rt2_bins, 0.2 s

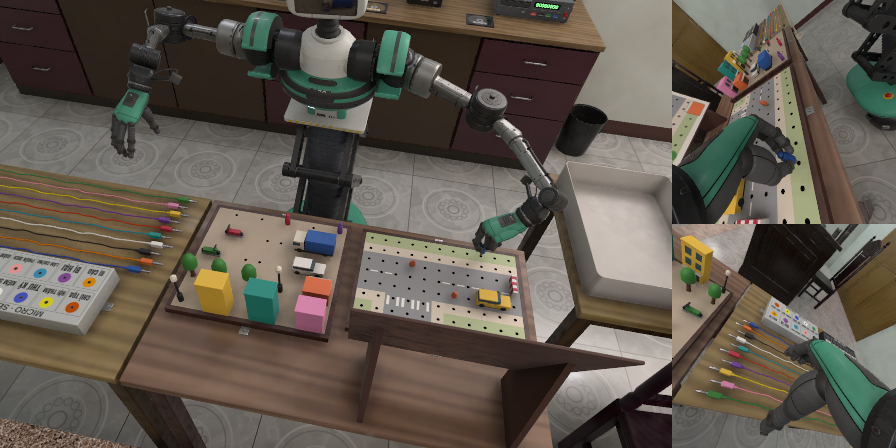R 460 -422 1024, 1 0 -100, 98 -17 1, 96, tips 15 -12 123, 21 106 124, 4 106 125, -13 107 122, -28 104 102. L 454 556 864, 1 -3 -100, -29 96 -3, 6, tips 15 -36 124, 24 -57 125, 5 -59 125, -10 -42 56, -22 -42 51. Base. Camera 1331 264 1790, -67 -10 -73, -21 98 5

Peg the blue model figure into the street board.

0 128 128 128 128 128 128 0 128 128 128 128 128 128 128 128 128 128 128 128 128 128 128 127 129 127 128 128 128 255 128 128 128 128 128 128 128 128 128 128 128 128 128 128 128 128 128 128
